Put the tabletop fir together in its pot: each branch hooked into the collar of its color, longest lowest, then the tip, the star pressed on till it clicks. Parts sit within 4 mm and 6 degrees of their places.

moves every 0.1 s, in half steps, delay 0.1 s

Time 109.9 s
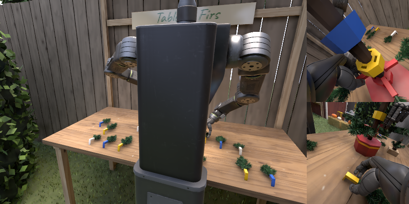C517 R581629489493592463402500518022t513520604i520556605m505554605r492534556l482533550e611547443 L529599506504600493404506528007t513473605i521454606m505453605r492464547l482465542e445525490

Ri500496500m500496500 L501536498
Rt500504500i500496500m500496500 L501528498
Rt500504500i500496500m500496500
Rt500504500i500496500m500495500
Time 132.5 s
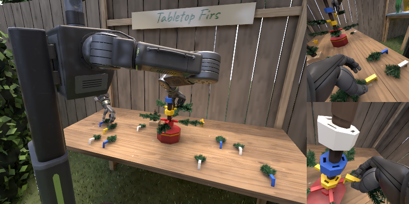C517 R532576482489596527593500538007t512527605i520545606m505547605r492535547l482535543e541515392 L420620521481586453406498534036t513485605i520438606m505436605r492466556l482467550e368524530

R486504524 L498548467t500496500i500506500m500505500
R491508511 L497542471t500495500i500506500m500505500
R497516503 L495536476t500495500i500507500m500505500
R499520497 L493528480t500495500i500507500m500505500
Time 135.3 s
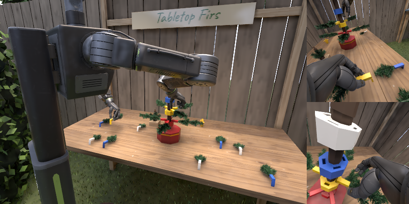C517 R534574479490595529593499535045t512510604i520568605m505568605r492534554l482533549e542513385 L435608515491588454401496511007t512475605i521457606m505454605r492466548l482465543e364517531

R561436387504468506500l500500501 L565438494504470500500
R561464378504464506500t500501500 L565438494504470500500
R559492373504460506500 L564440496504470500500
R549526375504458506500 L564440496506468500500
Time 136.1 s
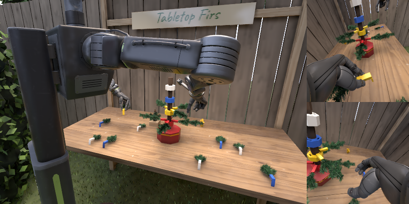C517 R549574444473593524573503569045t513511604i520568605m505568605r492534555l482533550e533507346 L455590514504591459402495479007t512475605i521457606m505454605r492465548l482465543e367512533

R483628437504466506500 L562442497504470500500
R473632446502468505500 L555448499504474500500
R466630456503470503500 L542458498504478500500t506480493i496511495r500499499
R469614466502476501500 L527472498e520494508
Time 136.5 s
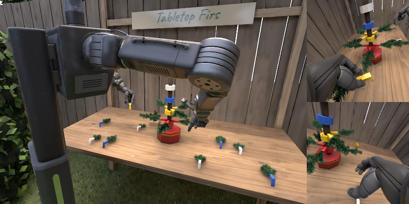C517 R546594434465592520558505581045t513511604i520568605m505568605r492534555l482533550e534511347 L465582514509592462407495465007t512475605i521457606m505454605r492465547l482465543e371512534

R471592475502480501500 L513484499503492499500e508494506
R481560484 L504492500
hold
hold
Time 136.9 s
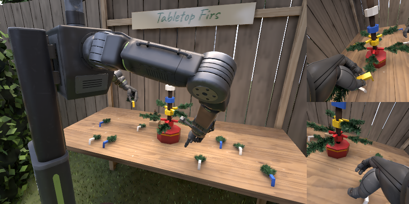C517 R542608430462591517550504587045t513511604i520568605m505568605r492534555l482533550e533518349 L468579514512592464408496460007t513475605i522457606m505454605r492464547l482465543e372511535

hold
hold
Li494512495
hold
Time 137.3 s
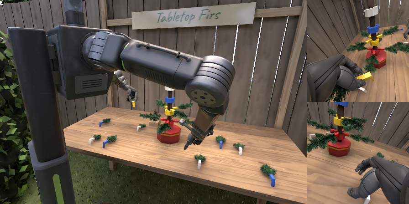C517 R542609430462591517549504587045t513511604i520568605m505568605r492534555l482533550e533518349 L468579514512592464408496460007t513475605i522457606m505454605r492464547l482465543e372511535

hold
L496500498m500505498
hold
L496500498t501481494i500514495
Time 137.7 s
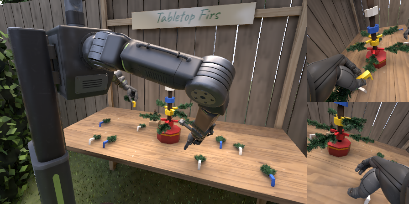C517 R542609430462591517549504587045t513511604i520568605m505568605r492534555l482533550e533518349 L468579514512592464408496460007t516474605i517454606m505455604r492464547l482465543e372511535

hold
hold
B500498501
B500494506
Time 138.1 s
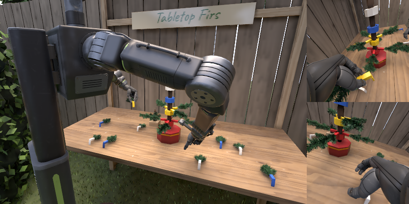C517 R542609430462591517549504587045t513511604i520568605m505568605r492534555l482533550e533518349 L467579514512592464408496460007t513475605i522457606m506454605r492464547l482465543e372511535

B500487513
B500480521
B501473527
B501466533
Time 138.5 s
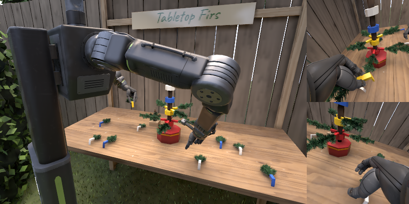C517 R544608431462591515545504589045t513511604i520568605m505568605r492534555l482533550e542518349 L466579512513592464410496456007t512475605i522458606m506454605r492464547l482465543e370511526

Lt505479493m499506497 B502460540
B502455546
B502450551
B503445555
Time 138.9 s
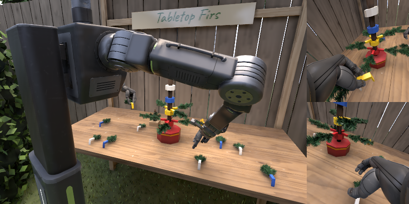C517 R554609433460591510534504594045t513511604i520568605m505568605r492534555l482533550e562518353 L466579504518592466416496445007t513475605i522458606m506454605r492464547l482465543e369511505

B504440560
B504437563
B504434566
B504432568
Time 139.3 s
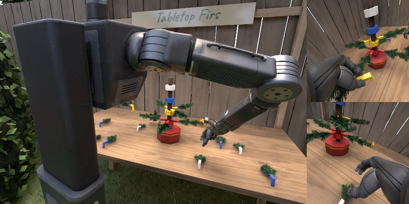C517 R568609440459591502514504599045t513511604i520568605m505568605r492534555l482533550e590518362 L468579491524592470429496429007t513475605i522458606m506454605r492464547l482465543e371511476

B505431570
B505430571
B505430571
B504431570
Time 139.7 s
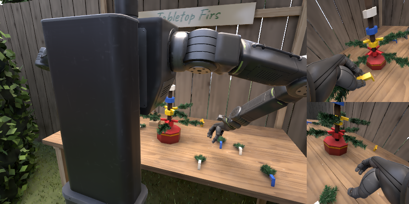C517 R579609449459591494495504600045t513511604i520568605m505568605r492534555l482533550e618518378 L471579480529592475444496417007t513475605i522458606m506454605r492464547l482465543e381511444

B504432568
Lt506479492 B504434566
B504437563
B504441560
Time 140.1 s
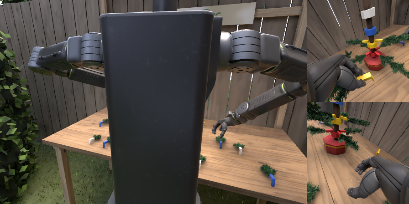C517 R589609460461591486475504597045t513511604i520568605m505568605r492534555l482533550e641518398 L477579469533592482461496408007t513475605i522458606m506454605r492464547l482465543e396511416

B503445556
B503449551
B502454546
B502460540
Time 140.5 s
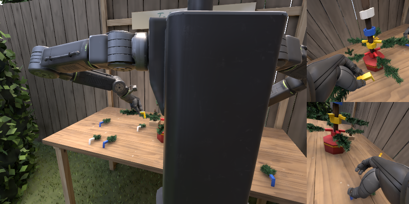C517 R596609472464591480458504591045t513511604i520568605m505568605r492534555l482533550e656518417 L484579461536592488478496402007t514475605i522458606m506454605r492464547l482465543e411511396

B501467534
B501473527
B500479521
B500486514
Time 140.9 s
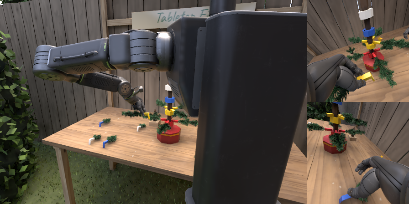C517 R598609477466591477451504587045t513511604i520568605m505568605r492534555l482533550e663518429 L488579458537592491486496401007t514475605i522458606m506454605r492464547l482465543e420511387

B500493507
hold
hold
hold
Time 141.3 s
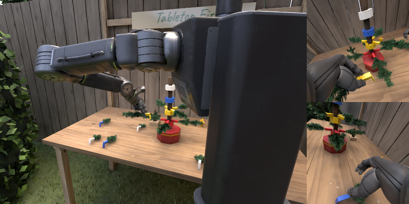C517 R599609479466591476450504586045t513511604i520568605m505568605r492534555l482533550e664518430 L488579457537592492488496401007t514475605i522458606m506454605r492464547l482465543e422511385

hold
hold
R504504500499492502500 L510494513501492503500
R506508500499482502500 L518490531500482504500
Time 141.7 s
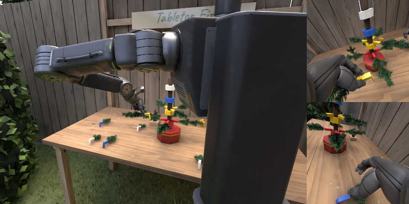C517 R599609479466591476450504586045t513511604i520568605m505568605r492534555l482533550e664519430 L488579457537592492488496401007t514475605i522458606m506454605r492464547l482465543e422511386

R508514501497468503500 L530484553501470507500
R512516503498460506500 L538480570501460507500
R514516503496454509500 L545476581503452508500
R514514503496452509500 L548472584505450509500
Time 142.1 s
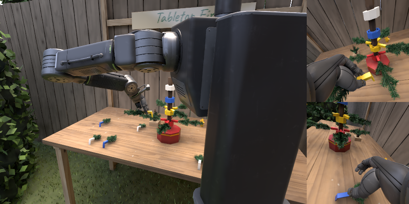C517 R600611479470590469436505577045t513511604i520568605m505568605r492534555l482533550e663525429 L493577466535594497504495400007t514475605i522458606m506454605r492464547l482465543e425515396

R514514503496450509500 L549472585505448509500
R514514503496450509500 L550474583505450509500
R514516503497452507500 L552484578505456509500e569520606
R516516504497452507500 L554496568503464508500
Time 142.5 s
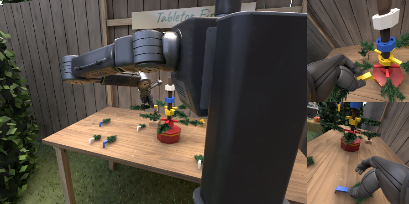C517 R603613479475588460418503557045t513511604i520568605m505568605r492534555l482533550e658531433 L500573479530595507530498405007t514475605i522458606m506454605r492464547l482465543e434519412

R514516502495458507500 L550508551504476506500
R513512501496466505500 L543516533503486503500
R507508499 L528514516
R503504499500488500500
